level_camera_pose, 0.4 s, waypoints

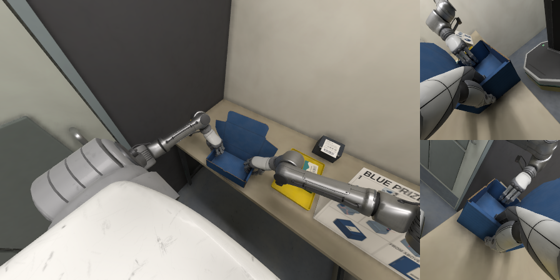R 232 693 348, 3 100 5, -83 0 55, 13, tips 19 52 131, 25 80 135, 6 81 134, -11 80 131. L 21 694 490, 3 100 5, -78 0 62, 5, tips 19 -54 133, 26 -75 135, 8 -74 134, -11 -73 130. Base. Head 39 50. Camera 1506, 0 77 64, 100 0 0
R558673337503600505417500555013t500500500i500500500m500500500r500500500 L505673373503600505422500562005t500500500i500500500m500500500r500500500 B500500500 E500500

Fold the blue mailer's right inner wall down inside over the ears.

R558673337503600505417500555000t501524489i499486497m500495499r500496500 L506674372503600505422500562000t493485494i499507498m500505498r499502499
